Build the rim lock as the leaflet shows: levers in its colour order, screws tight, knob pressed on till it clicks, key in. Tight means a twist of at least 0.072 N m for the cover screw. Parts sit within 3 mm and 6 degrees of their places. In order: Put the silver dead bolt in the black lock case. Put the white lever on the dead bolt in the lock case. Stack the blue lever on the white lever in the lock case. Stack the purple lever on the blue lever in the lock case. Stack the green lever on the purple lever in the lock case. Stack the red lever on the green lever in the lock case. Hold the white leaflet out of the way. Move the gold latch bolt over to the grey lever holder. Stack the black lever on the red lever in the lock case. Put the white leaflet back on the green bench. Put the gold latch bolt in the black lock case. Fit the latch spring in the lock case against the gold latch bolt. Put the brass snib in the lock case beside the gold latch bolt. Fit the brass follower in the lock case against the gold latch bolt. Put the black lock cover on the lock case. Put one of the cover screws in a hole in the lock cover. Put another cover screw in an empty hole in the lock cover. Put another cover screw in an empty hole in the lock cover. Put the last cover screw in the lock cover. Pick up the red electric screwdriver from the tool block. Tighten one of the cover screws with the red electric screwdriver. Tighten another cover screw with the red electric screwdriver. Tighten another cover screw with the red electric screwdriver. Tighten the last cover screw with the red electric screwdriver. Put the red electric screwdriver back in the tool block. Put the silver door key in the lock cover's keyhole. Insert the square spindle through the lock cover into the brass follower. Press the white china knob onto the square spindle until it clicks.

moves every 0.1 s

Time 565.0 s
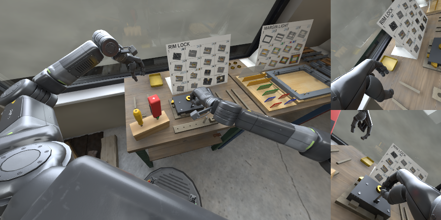C554 R535609348487590541476457587000t515541623i524552625m506552625r490543556l478542551e615572265 L462595380509599488460492409046t515483624i523423625m506423626r490460566l478461559e392562311 E521551

hold
hold
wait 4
R500498499
R500497499
hold
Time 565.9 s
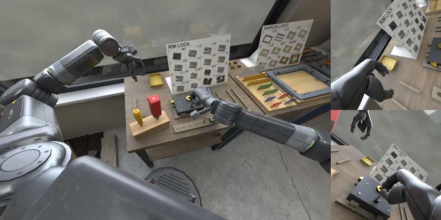C554 R534609348487590541476457587000t515541623i524552625m506552625r490543556l478542551e615572265 L462595380508599488460492409046t515483624i523423625m506423626r490460566l478461559e392562312 E521551

R501497499499500500500
R501498500498501500500
R500498501497502500500
R500499501496502500500
R500499501496502500500
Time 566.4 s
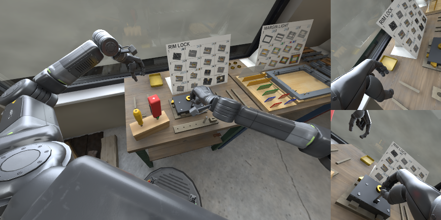C554 R535609348488592536478462590000t515541623i524552625m506552625r490543556l478542551e614570267 L462595380508599488460492409046t515483624i523423625m506423626r490460566l478461559e392562312 E521551

R501499501496501500500
R500498501497501500500
hold
hold
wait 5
R501499498
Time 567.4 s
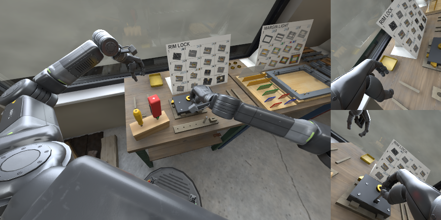C554 R534609349488594533479465591000t515541623i524552625m506552625r490543556l478542551e613569269 L462595380508599488460492409046t515483624i523423625m506423626r490460566l478461559e392562312 E521551

hold
R501499498
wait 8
R501500499
hold
R501501499
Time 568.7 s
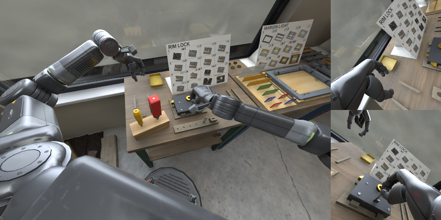C554 R535609348488594533479465591000t515541623i524552625m506552625r490543556l478542551e614569268 L462595380508599488460492409046t515483624i523423625m506423626r490460566l478461559e392562312 E521551

hold
R500501498
R500501498
R500502499
R501502499
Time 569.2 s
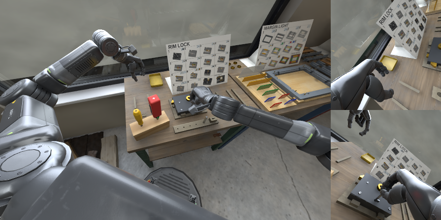C554 R535611348488594533479465591000t515541623i524552625m506552625r490543556l478542551e613570268 L462595380508599488460492409046t515483624i523423625m506423626r490460566l478461559e392562312 E521551

R501503499
R501504499
R500504499t503509497i498495498
R500504499
R501504499
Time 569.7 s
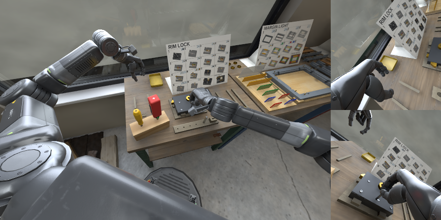C554 R535613348488594533479465591000t515541623i523552625m506552625r490543556l478542551e613572268 L462595380508599488460492409046t515483624i523423625m506423626r490460566l478461559e392562312 E521551

R501504498
R501503498
R500503499
R501502499
R500502499
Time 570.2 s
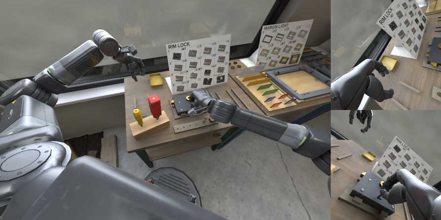C554 R535615348488594533479465591000t515541623i523552625m506552625r490543556l478542551e613573267 L462595380508599488460492409046t515483624i523423625m506423626r490460566l478461559e392562312 E521551

R501501499
R500501499
R501501499
hold
R501501499
